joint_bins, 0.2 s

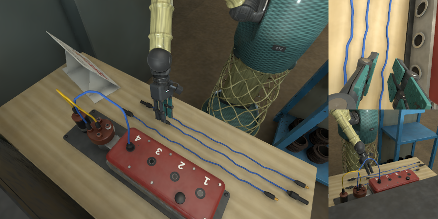R joints 150 38 0 111 -35 -22 116, 733 -415 952, 35 21 -91, 89 -38 25, 29. Torso joints 602. Camera 1123 -274 1566, -55 -20 -81, -35 94 1

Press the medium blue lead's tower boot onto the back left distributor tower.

119 103 127 125 121 105 132 67 128
